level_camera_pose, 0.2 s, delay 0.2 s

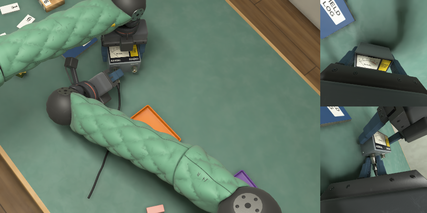R 36 1154 642, 55 47 69, 58 -81 9, 17. L 52 1156 708, 1 100 -7, 99 0 17, 85. Camera 1184, 12 89 43, 99 -13 0
R509789410555547569558419509017 L513789427501600493599500517085

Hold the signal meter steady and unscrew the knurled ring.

R509789411546558567571430512028 L513789427501600493598501517075
